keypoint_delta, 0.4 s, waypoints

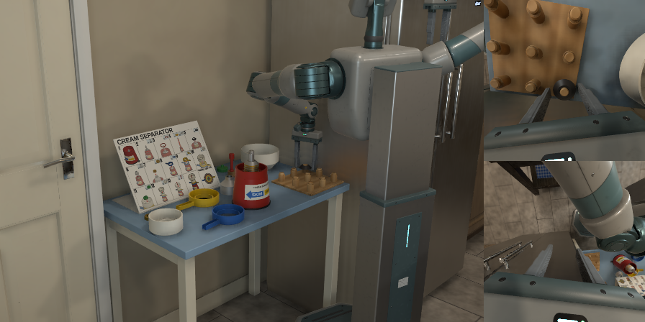R 745 265 2259, 0 100 0, -86 0 -51, 60. L 289 852 2493, -1 100 0, -87 -1 49, 70. Base. Camera 883, 0 32 95, 100 0 0

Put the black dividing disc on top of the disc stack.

R500500500500500499500500499 L500503500515500492485500509 B500500500
